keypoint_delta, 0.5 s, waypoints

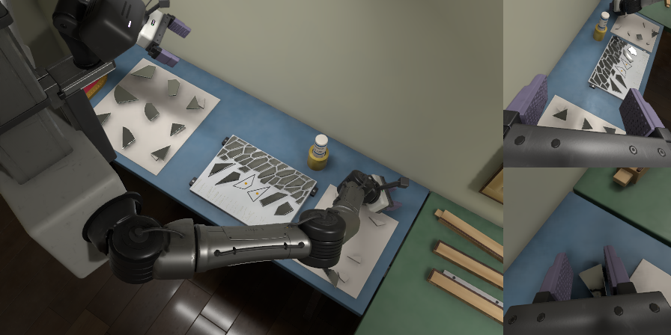R 396 1304 603, 75 65 12, 17 -1 -99, 43. L -202 982 897, 80 57 -18, -23 0 -97, 94. Base. Camera 1323, -1 88 48, 100 1 0

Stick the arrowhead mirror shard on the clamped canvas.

R500501500502500484498500516 L499500499502500501500500502 B499500500
